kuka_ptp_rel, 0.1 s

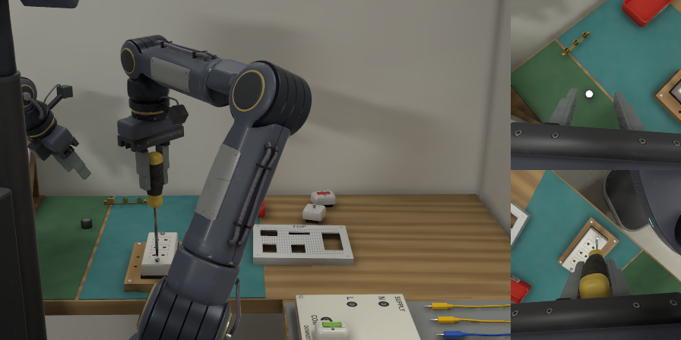R joints -11 22 45 90 -28 91 -5, 352 -17 212, 3 0 -100, -90 44 -2, 29. L joints 64 24 79 102 139 -49 -3, 511 240 144, 49 -25 -84, -45 -89 0, 50. Torso joints 394. Base. Camera -839 -609 726, 89 30 -35, 32 -95 0

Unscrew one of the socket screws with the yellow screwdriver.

R: PTP_REL {A1 -1.86, A2 -0.52, A3 -2.72, A4 0.10, A5 0.91, A6 -0.41, A7 12.23}
R: GRIP(0.0)
